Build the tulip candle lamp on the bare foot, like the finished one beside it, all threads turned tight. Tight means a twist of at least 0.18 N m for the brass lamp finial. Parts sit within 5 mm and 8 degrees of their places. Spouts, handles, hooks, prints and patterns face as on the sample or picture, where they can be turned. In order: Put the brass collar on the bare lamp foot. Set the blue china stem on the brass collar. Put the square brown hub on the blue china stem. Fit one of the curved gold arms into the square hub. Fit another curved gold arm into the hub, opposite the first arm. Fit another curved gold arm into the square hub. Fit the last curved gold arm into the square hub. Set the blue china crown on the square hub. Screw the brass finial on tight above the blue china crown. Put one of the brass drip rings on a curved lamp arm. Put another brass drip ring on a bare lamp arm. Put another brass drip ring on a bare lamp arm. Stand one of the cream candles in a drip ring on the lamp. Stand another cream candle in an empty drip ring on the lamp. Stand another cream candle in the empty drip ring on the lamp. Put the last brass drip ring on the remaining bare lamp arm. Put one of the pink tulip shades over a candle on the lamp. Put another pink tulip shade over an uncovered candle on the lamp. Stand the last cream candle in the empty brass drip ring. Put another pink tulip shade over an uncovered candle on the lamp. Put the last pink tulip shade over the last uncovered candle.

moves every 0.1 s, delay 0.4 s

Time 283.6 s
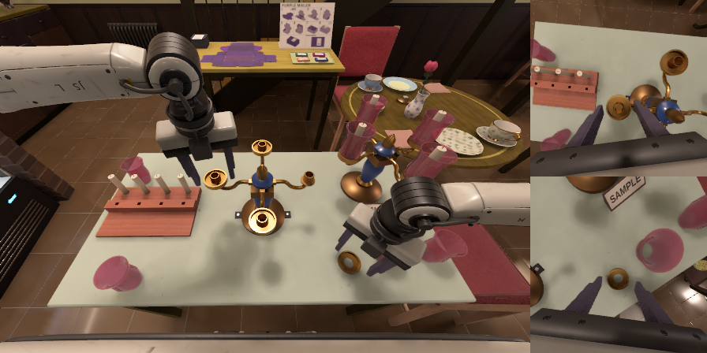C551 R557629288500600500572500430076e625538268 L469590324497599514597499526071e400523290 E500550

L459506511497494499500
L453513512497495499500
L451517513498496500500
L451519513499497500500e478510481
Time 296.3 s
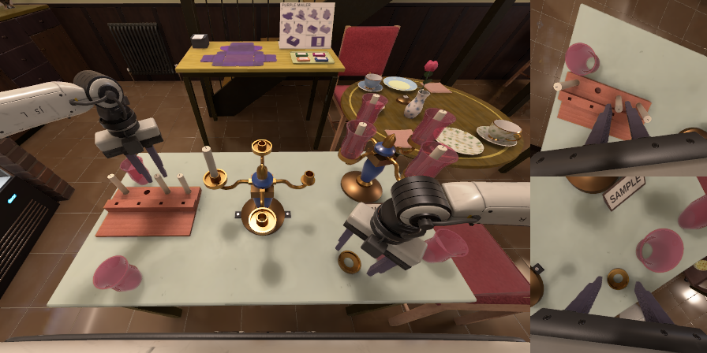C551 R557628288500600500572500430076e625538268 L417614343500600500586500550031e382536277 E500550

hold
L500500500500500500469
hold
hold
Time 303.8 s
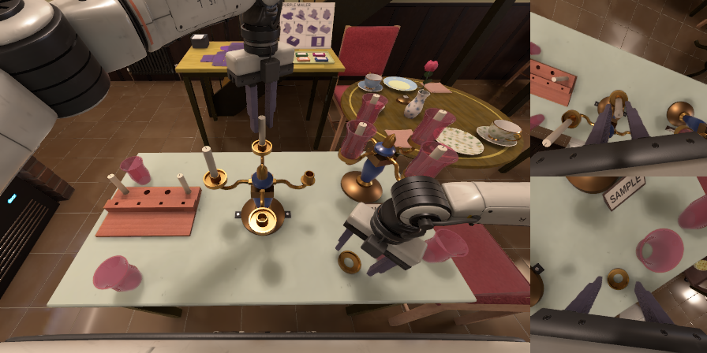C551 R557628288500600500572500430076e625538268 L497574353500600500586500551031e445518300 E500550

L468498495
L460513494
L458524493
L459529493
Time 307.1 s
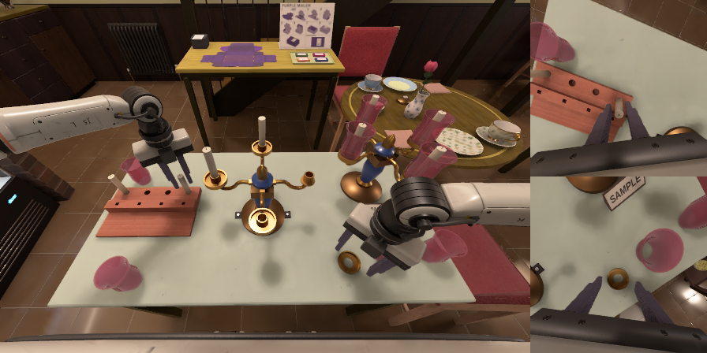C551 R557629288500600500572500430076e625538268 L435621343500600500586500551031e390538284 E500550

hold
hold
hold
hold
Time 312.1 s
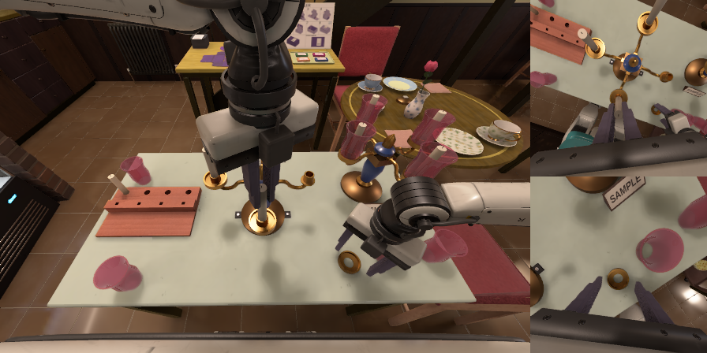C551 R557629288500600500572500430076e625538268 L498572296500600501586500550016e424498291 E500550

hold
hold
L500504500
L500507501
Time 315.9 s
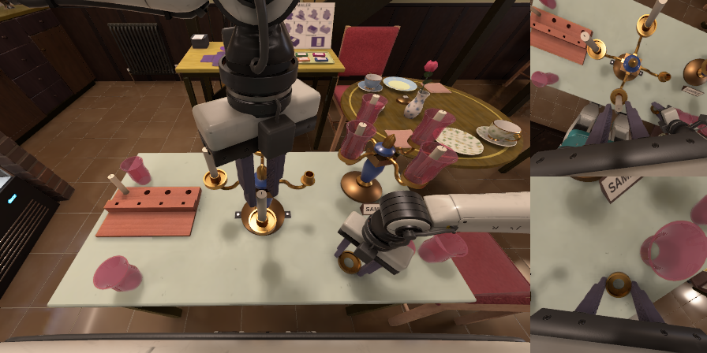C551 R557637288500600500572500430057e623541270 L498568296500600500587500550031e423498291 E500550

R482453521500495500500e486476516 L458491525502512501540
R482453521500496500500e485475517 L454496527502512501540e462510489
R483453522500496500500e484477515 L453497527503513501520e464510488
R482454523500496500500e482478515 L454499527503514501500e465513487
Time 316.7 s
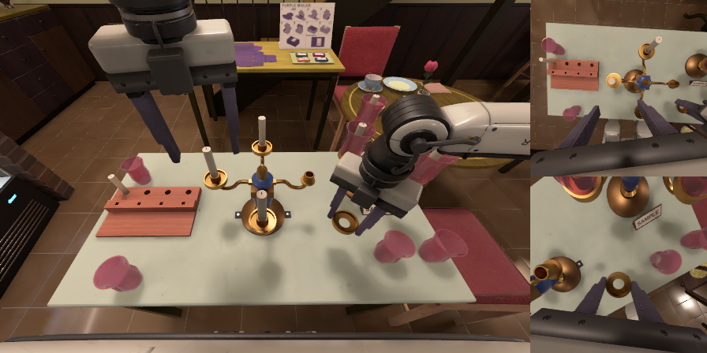C551 R545602302500600500579500438057e617526278 L472557311499600507598499519087e404500284 E500550

R475482531501494500500 L458517526503514500500
R477496529501495500500 L459520525503513500500
R481507524501496500500 L459523524503512500500
R490512514 L460526524503512500500
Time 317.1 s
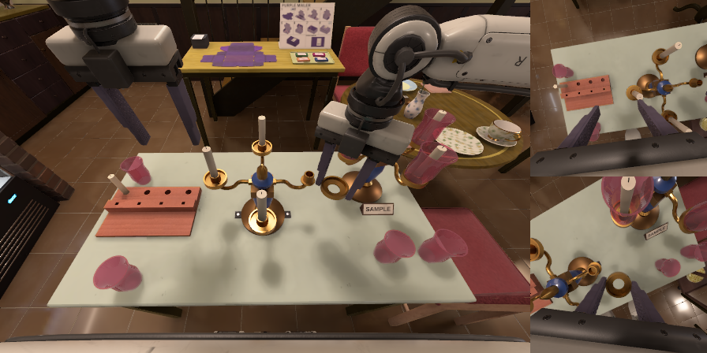C551 R536583314500600500583500444057e607517284 L452560323501599511600500497087e390508278 E500550

R497513505 L462527523503512500500
R500509500 L463529522503512500500e489514489
R501503500500499500500 L463530522503512499500e490512489
R500500500 L463529523503513499500
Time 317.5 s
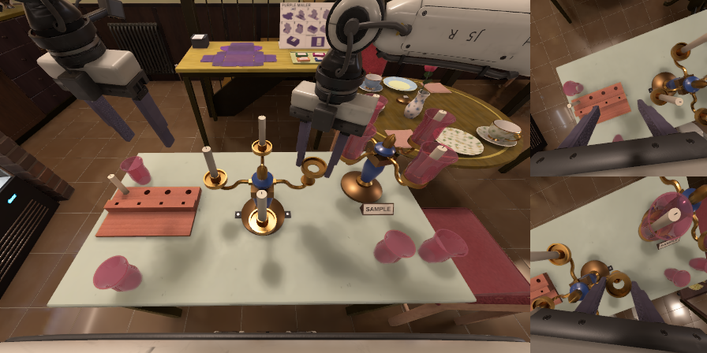C551 R527582325500600500587499450057e595516292 L434570334504599514598500478087e381517272 E500550

L463530522503513499500
L463530522503513499500
L463530522503513499500
L464529522503513499500
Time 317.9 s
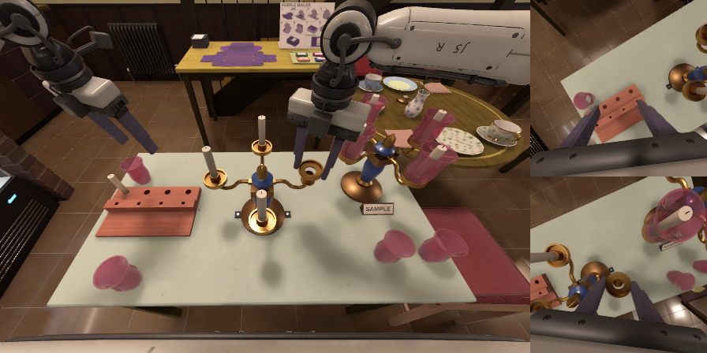C551 R527585325500600500587500451057e594518293 L419581342507598517593499463087e376524267 E500550

L465529521502513499500
L470525519502511500500
L476521515502509500500
L487516508502506500500
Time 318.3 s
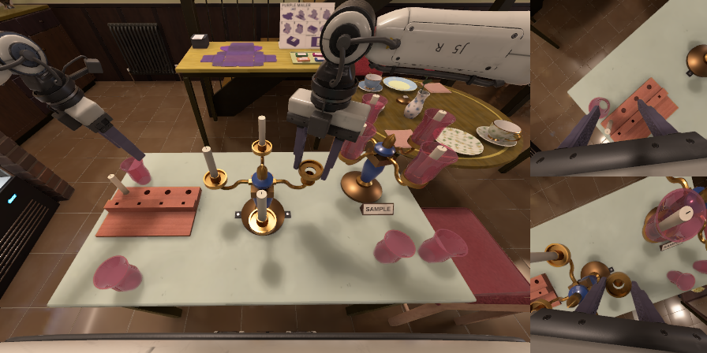C551 R527585325500600500587500451057e594518293 L401596353514597518582499443087e375530267 E500550

L496512503501503500500
L500507502501501500500
L500503501
hold
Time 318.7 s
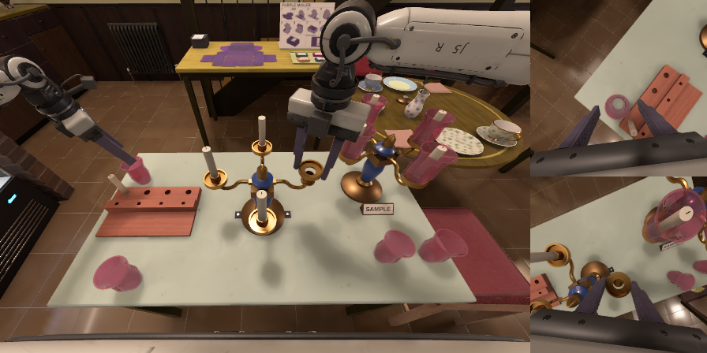C551 R527585325500600500587500451057e594518293 L389606360518597518572499431087e378535273 E500550

hold
R500502500
R500504500
R500505500
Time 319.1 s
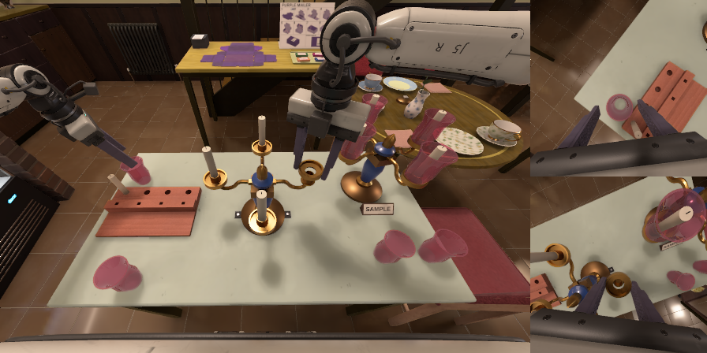C551 R527585325500600500587500451057e594518293 L388609361518597519571500430087e379537273 E500550

R500505500
R500506500
R500506500
R500506500
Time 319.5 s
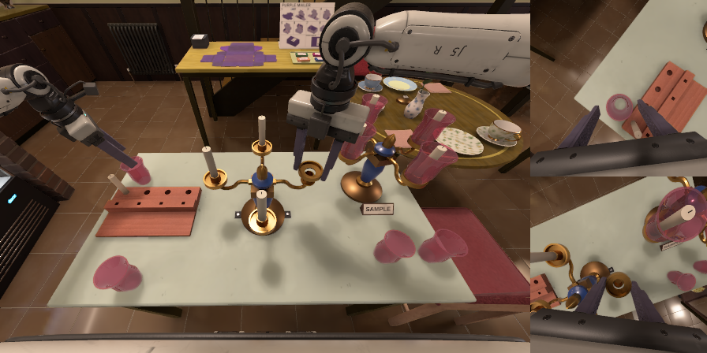C551 R527586325500600500587500451057e594518293 L388609361518597519571500430087e379537273 E500550

R500505500
R500505500
R500506500
R500506500
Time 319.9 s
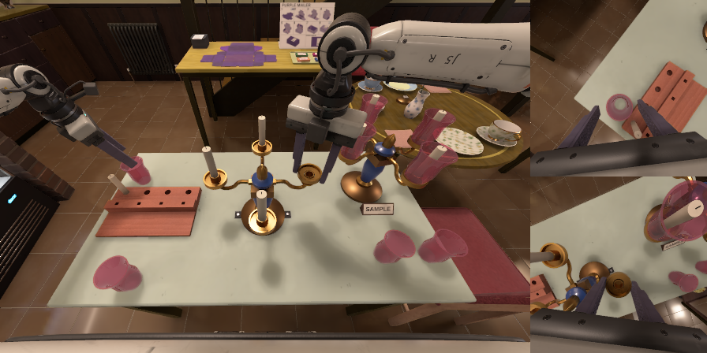C551 R526589325500600500587500451057e594519293 L388609361518597519571500430087e379537273 E500550

R500506500
R500505500500500501514
R500503500
hold
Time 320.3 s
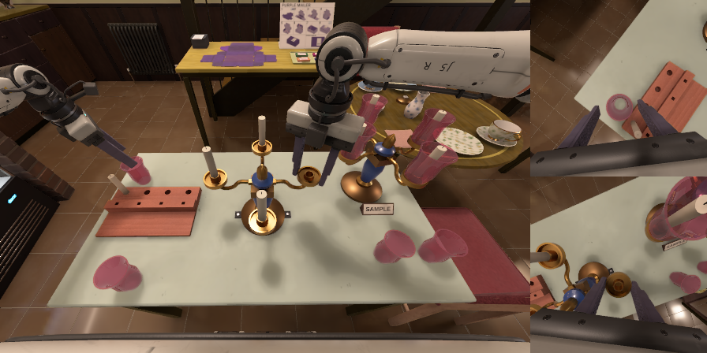C551 R526591325500600500587500451057e594520293 L388609361518597519571500430087e379537273 E500550

hold
hold
hold
hold
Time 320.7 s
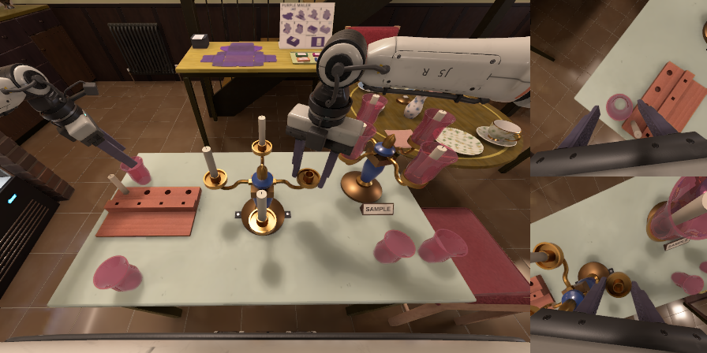C551 R526593325499600500587501451057e595521294 L388609361518597519571500430087e379537273 E500550

hold
R500492500 L500507500
R500484500 L501514500
R500482501 L501519500
R500485500 L501520501
R500491500 L500517501
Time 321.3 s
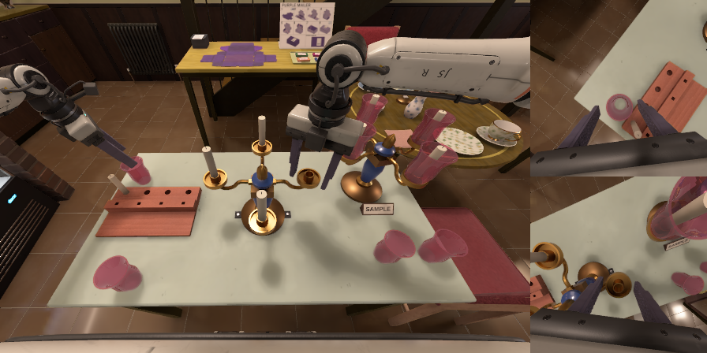C551 R526593325499600500587500451071e595522293 L388609361518597519571500430087e379537273 E500550

L500511500
L500505500
hold
hold
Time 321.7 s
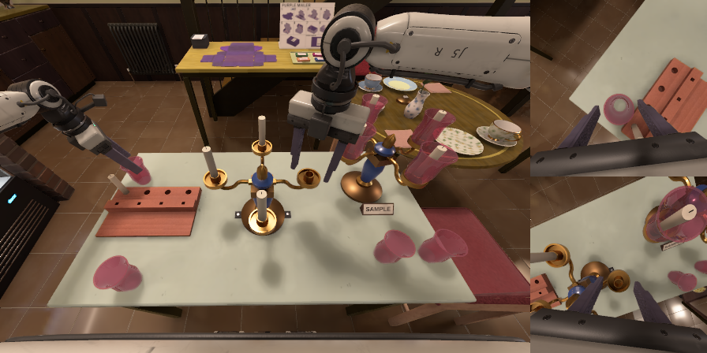C551 R527586325499600500587501451071e595519293 L389618361518597518571500430087e380540274 E500550

L500500500500500500477
hold
hold
hold
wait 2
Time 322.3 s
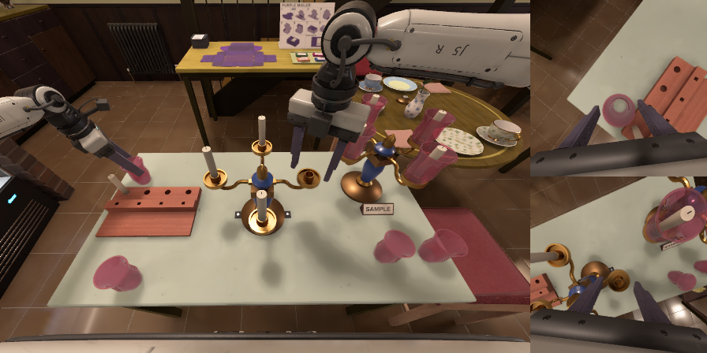C551 R526586325499600500587501451071e595518293 L389620361518597519571500430087e380541274 E500550

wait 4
R501493499500497500500 L499491500
R504486498500495500517 L501480500
R514484492500493499500e512491491 L512470499
R525488485500490499500e522493485 L525466498
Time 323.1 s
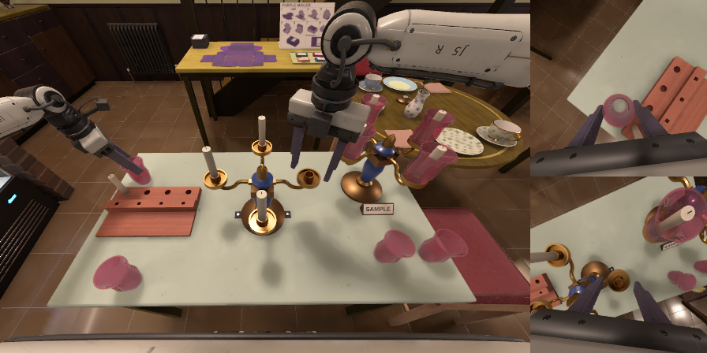C551 R526586325499600500587501451071e595518293 L389620361518597519571500430068e380541274 E500550

R532495481500486500500 L536464497
R535502480500483500500 L541465497e501484501
R538511478499483500500 L544466497e504482504
R541518476499485500500 L544466497
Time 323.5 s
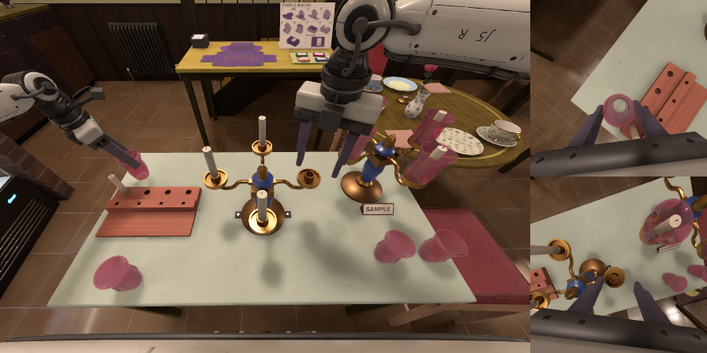C551 R531580323500600500591500459081e597516291 L392610360518597519571500430068e379538273 E500550

R542523476500487500500 L544466497
R540525477500488499500 L544466498
R539527477499488499500 L543466498
R539527477499487500500 L543466497
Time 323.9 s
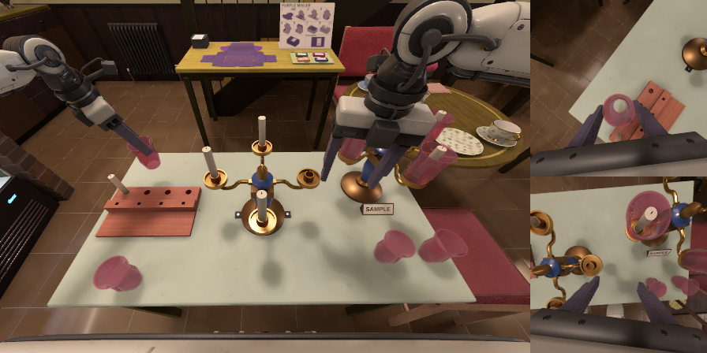C551 R546583314500600500598500482088e612518281 L410595359518597519571500430068e379531273 E500550

R539527477500486500500 L544466497
R538527478500486499500 L544466497
R532524482500487499500 L543466497
R525519486500490500500 L543466497
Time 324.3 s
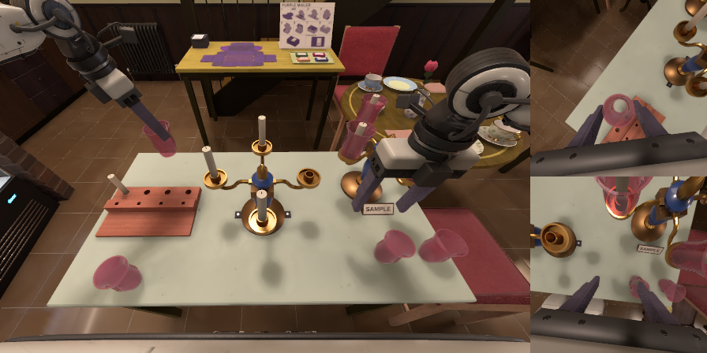C551 R564594303500600500600500501088e626526265 L429580358518597519571500430068e384525278 E500550

R515515491500493500500 L543466498e527478512
R506512496500496499500 L544466498
R501507500500498499500 L544467498
R499503501 L545469497
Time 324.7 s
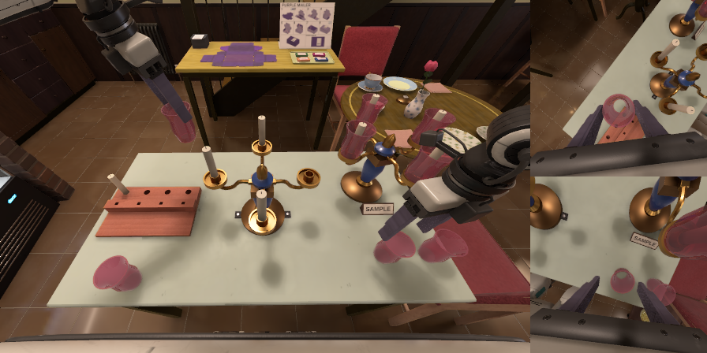C551 R579605295500600500598500521088e635533247 L448565357518597519571500430068e392518284 E500550

R500501500 L546470497
L546471497
R500500500 L545478497
L543486497
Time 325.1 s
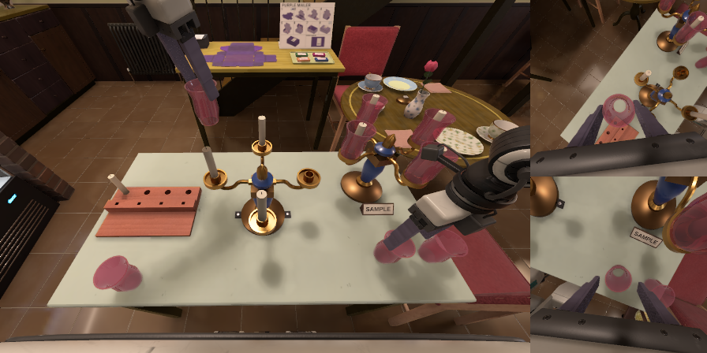C551 R582609293500600500596500527088e636535242 L467551356518597518571500430068e406509289 E500550

L538498498
L531507499
L517512499
L505512500
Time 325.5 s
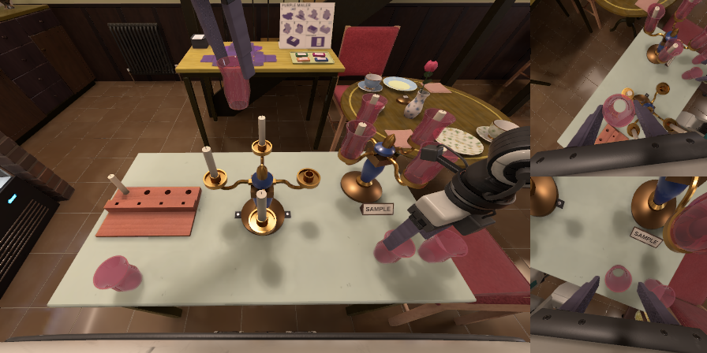C551 R582610293500600500596500527088e636535242 L487540354518597518571500430068e423501293 E500550

L500509500
L500504500
hold
hold
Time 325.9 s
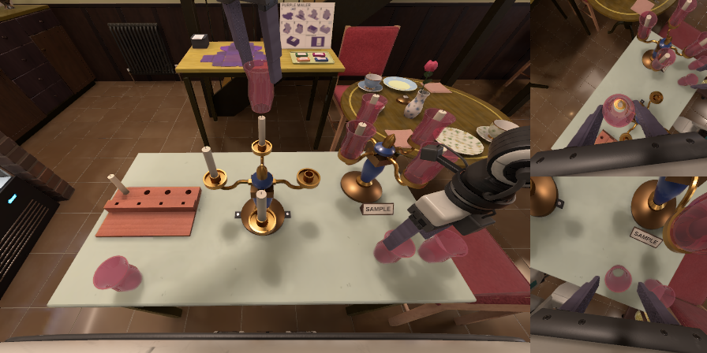C551 R582610293500600500596500527088e636535242 L498543354518597519571500430068e433501294 E500550

L500508500
L500517500
L500528500
L500536500
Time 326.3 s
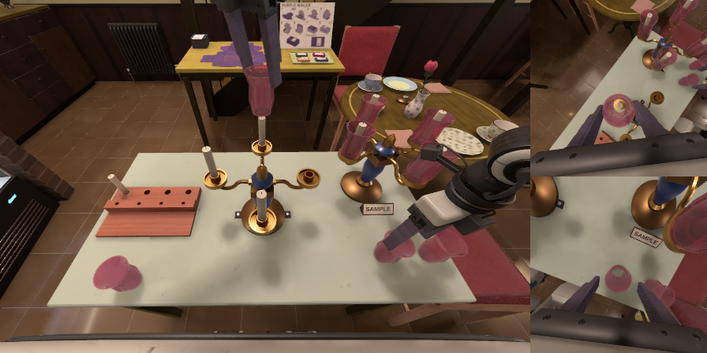C551 R582610293500600500596500527088e636535242 L498544354518597519571500430068e432502295 E500550

L500539500
L499536500e491513503
L500528500
L500520500
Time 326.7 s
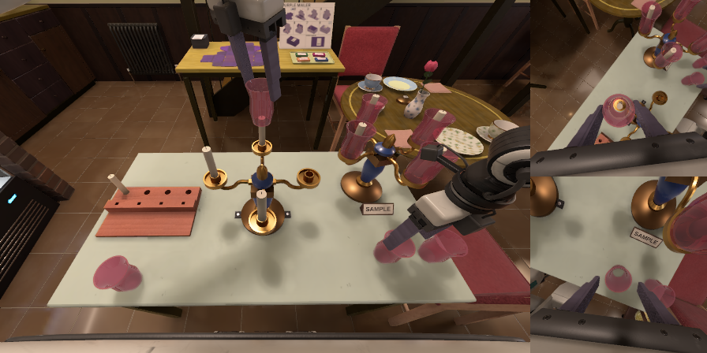C551 R582610293500600500596500527088e636535242 L498554354518597519571500430068e429506296 E500550

L500515500
L500512500
L500510500
L500509500500500500515
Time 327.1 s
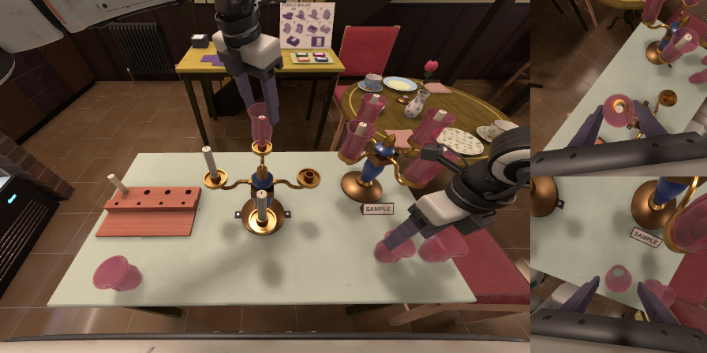C551 R582609293500600500596500527088e636535242 L498568354518597519571500430068e426511297 E500550

L500505500
hold
hold
hold
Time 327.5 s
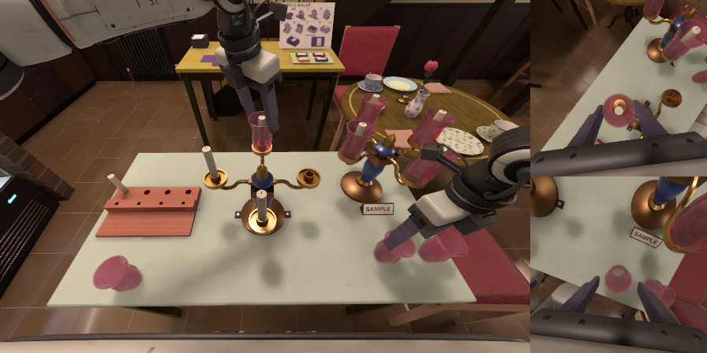C551 R582609293500600500596500527088e636535242 L498573354518597519571500430068e425514298 E500550

L500500500
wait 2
R500507500 L500492500
R500514501 L500484500
R500519501 L500482500
R499520500 L500486499
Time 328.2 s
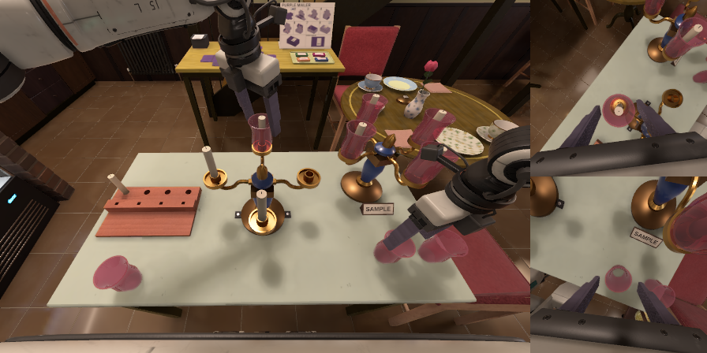C551 R582609293500600500596500527088e636535242 L498574354518597519571500430083e425515298 E500550

R500517500 L500491500
R500511500
R500505500
hold
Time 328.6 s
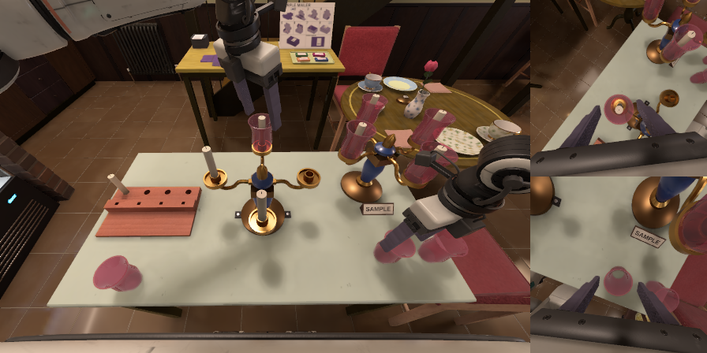C551 R582613294500600500596500527088e636536243 L498569354518597519571500430083e425513298 E500550

hold
R500500500500500500477
hold
hold
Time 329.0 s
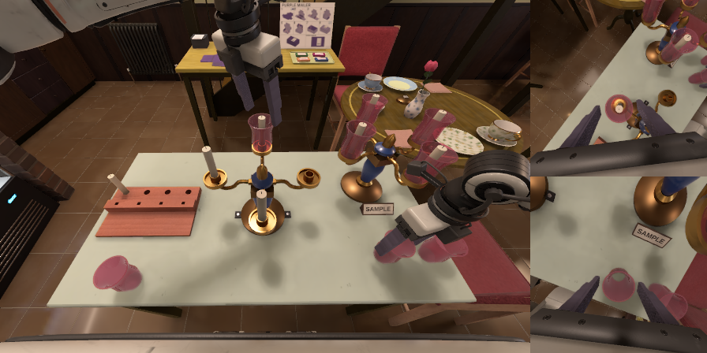C551 R581620293500600500596500527088e636537244 L498566354518597519571500430083e426511297 E500550

hold
hold
hold
hold
hold
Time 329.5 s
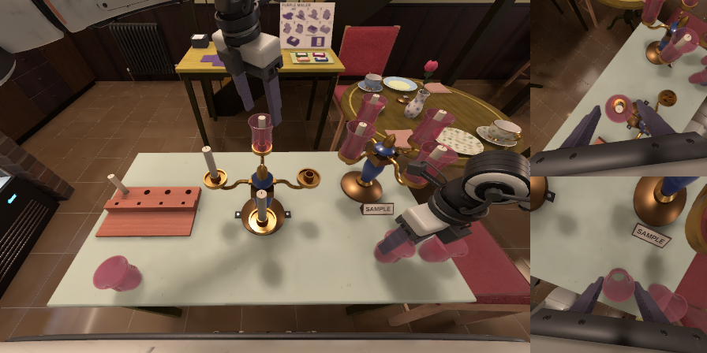C551 R582620293500600500596500527069e636537244 L498566354518597519571500430083e426511297 E500550

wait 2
R500492500 L500491500
R498482500 L498482500
R490473500e499491505 L491477499e501495499
R479467501 L481479498500500500460e488490494
R471462502 L469490497500500500460
R466461501 L461503496499500500460
R464462501 L455514496499500501460
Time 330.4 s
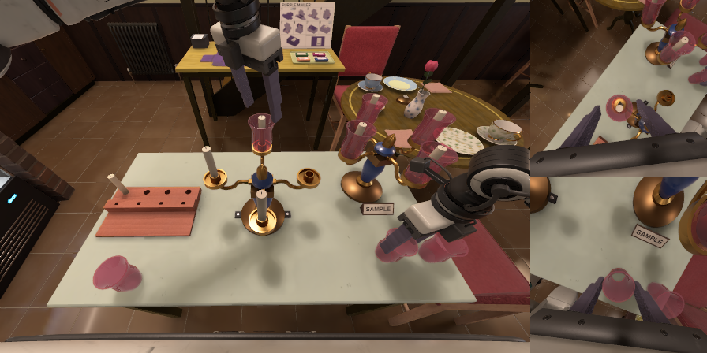C551 R581616293500600500596500527068e636536243 L498563354518597518571500430083e426510297 E500550

R464462501 L452517496499500501474
R464462501 L451519495
R465462501 L452520495
R465462501 L452521496
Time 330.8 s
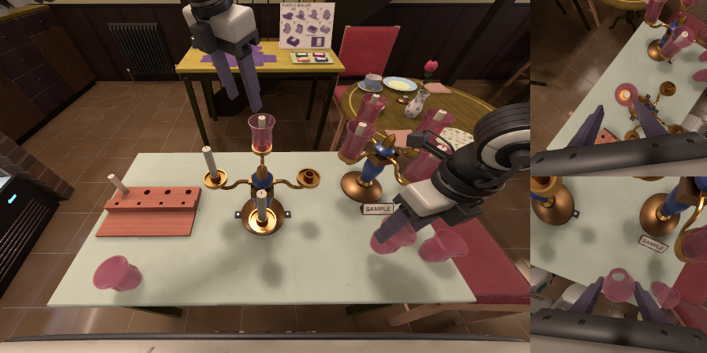C551 R572603294501600501596499527068e633530253 L488557353518597519571500430069e417508294 E500550

R465461501 L452521496
R465461502 L452522495499500501500
R464462502 L452521495e474511480
R464463501 L452522496499500501500e476510479
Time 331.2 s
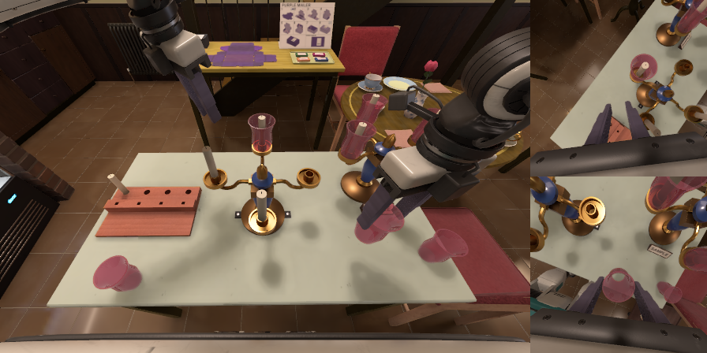C551 R554584294501600500596499527068e624520267 L465566351518597518571500430032e399514288 E500550

R464462501500500501500 L452521496e478511479
R464463502 L452521495e480511479
R463464502 L452522495499500501500
R461465501 L452522496
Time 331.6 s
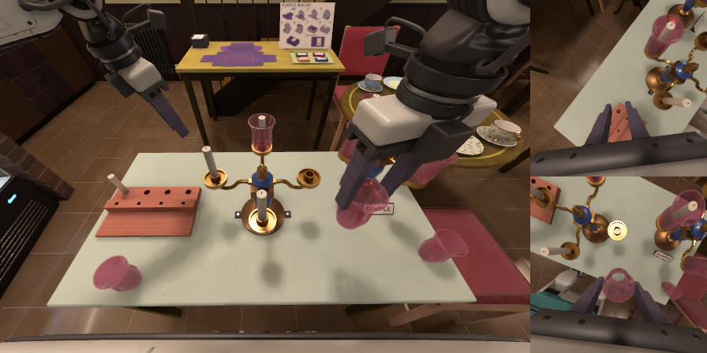C551 R539567295501600500596499527068e611509278 L444575349517597517571500430032e386520279 E500550

R460469501 L451521496
R461478502 L451521495500500501500
R463488502 L452521496
R467499501 L453521496
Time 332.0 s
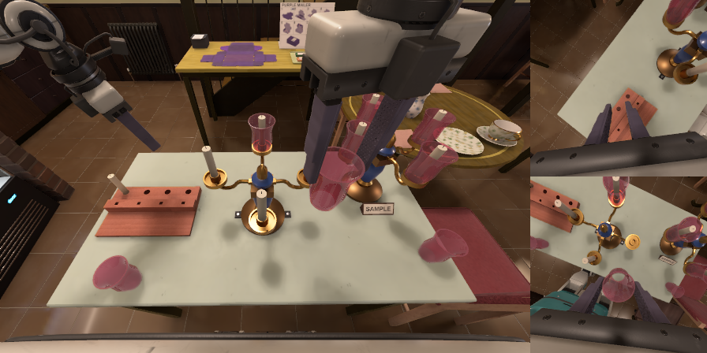C551 R523550295500600500596500527068e595498284 L423585347516597516571500430032e377525269 E500550

R473507501 L454521496499500501500
R485511501 L461518496
R495512501 L471515497
R500508500 L484512499
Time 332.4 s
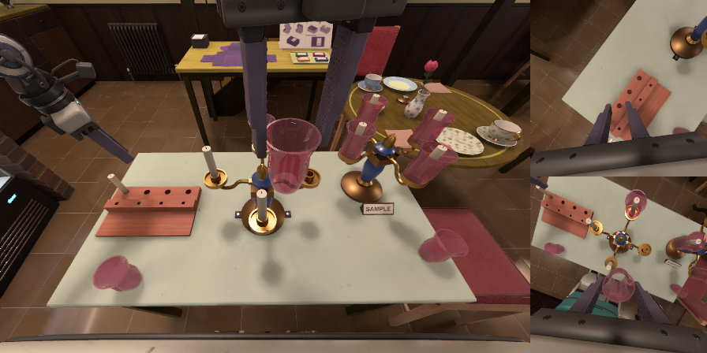C551 R508540296500600500596500527068e578491287 L404593345516597516571500430032e371530261 E500550

L494510500
L499507500
R500500500 L500503500
hold
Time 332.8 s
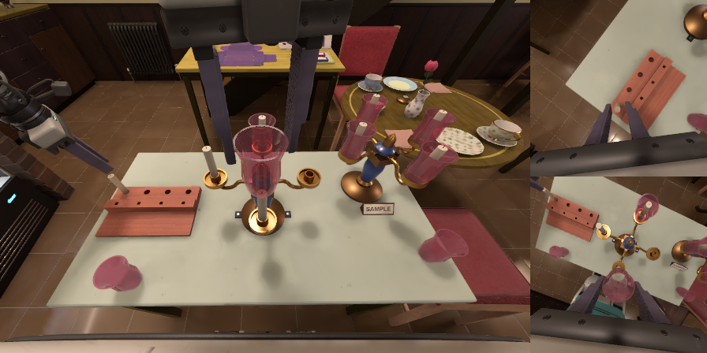C551 R498544296500600500596500527068e571491288 L385602343515598515571499430032e370533258 E500550

hold
R500508500 L500500500
R501517500
R501528500
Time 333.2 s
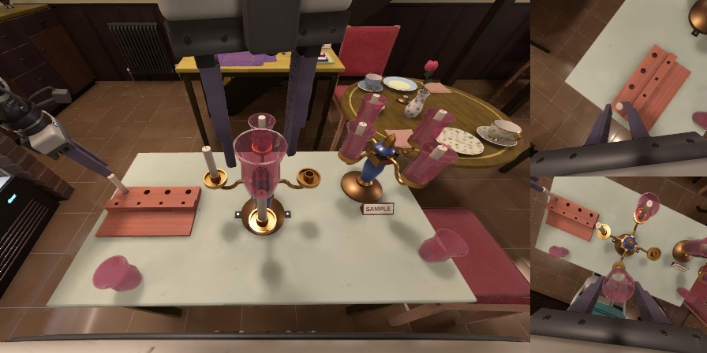C551 R498545296500600500596500527068e572492289 L383605343515598515571500430032e369534258 E500550

R500536500
R500539500
R500537500
R500529500
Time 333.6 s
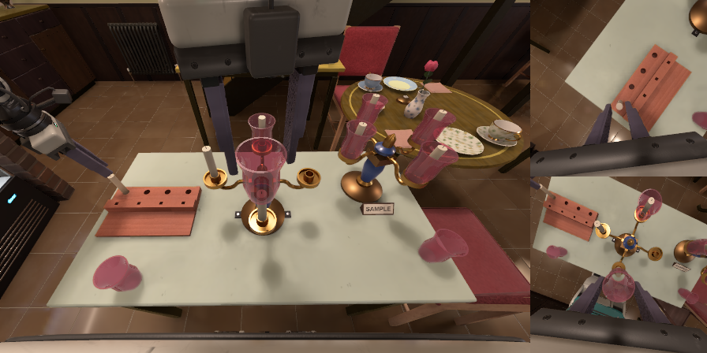C551 R498550296500600500596500527068e572493290 L383605343515598515571500430032e369534258 E500550

R500520500e499505503
R500514500
R500512500
R500511500
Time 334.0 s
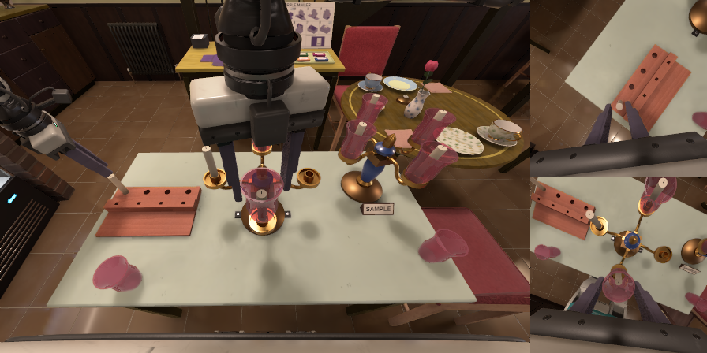C551 R498566296500600500596500527068e573500293 L383605343515598515571500430032e369534258 E500550

R500509500500500499514
R500505500
hold
hold
